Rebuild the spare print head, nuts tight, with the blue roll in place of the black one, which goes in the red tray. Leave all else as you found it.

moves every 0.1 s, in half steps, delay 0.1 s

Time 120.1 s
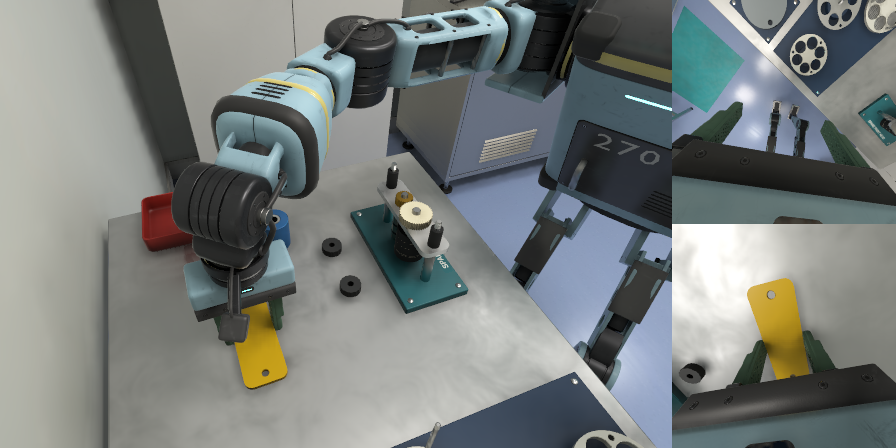C545 R472623327500600500406500465052e506567396 L590573293499600500423499563110e664533280

hold
hold
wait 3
R500494500
R501486502500500500464
R508466509
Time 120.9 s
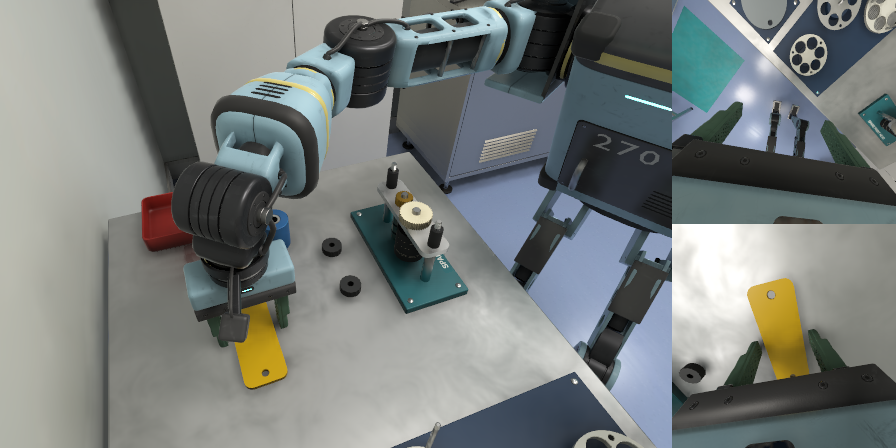C545 R473622327500600499406500465066e506566397 L590573293499600500423499563110e664533280

R517446518
R530430530e484456549
R543426543
R552422552
R555422557
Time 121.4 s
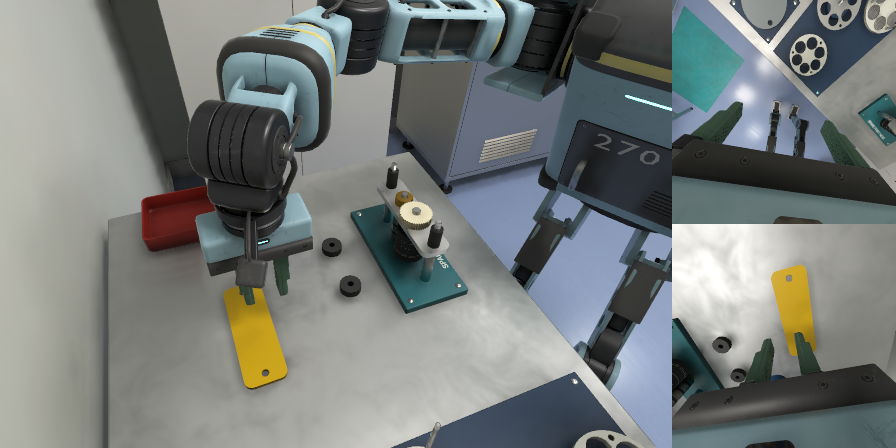C545 R480605335500600499406499465030e502556411 L590573293499600500423499563110e664533280

R555428557
R555438557
R555458557
R555476557501502497500
R555490557e498496554
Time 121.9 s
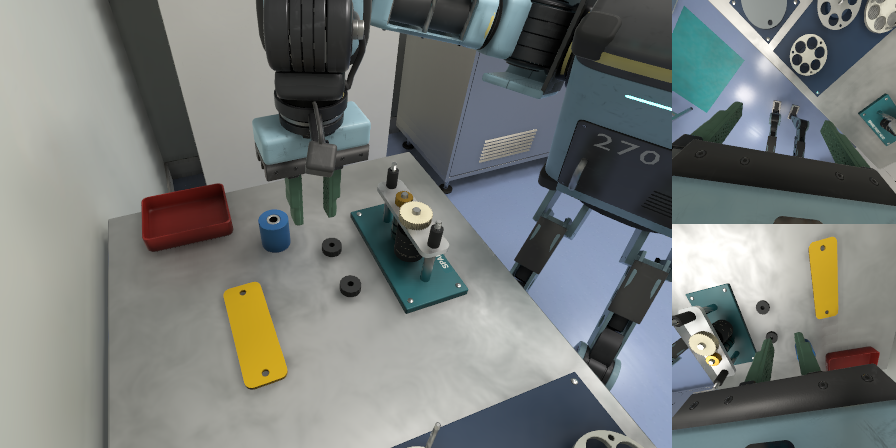C545 R495590350499600499406499465030e500551428 L590573293499600500423499563110e664533280

R557498556e499498553
R557500556e500502550
R555500557e501504552
R554500555
R552500552
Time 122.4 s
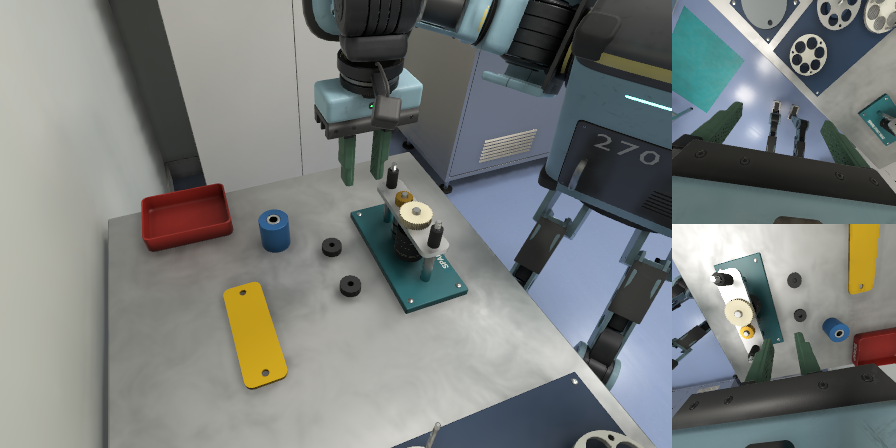C545 R509589364500600499406499466030e500551439 L590573293499600500423499563110e664533280

R543500543
R532500534
R519500521
R509500511
hold
